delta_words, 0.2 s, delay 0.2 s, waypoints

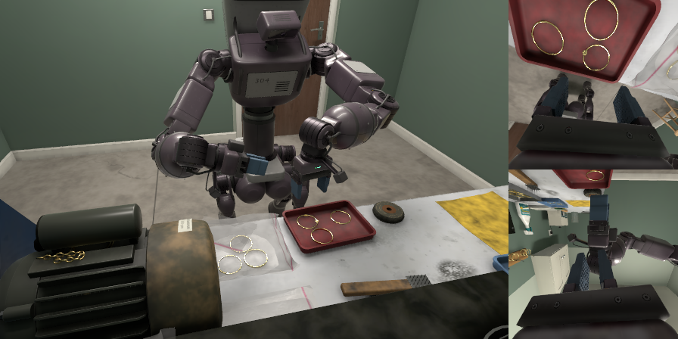R 18 398 666, 94 31 17, -24 19 95, 19. L 160 502 712, 0 100 -1, -92 -1 -38, 74. Camera 615, 0 52 85, 100 -1 0

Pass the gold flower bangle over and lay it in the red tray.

R right 0 tipaway 0 L left 3 up 25 away 10 tipaway 0
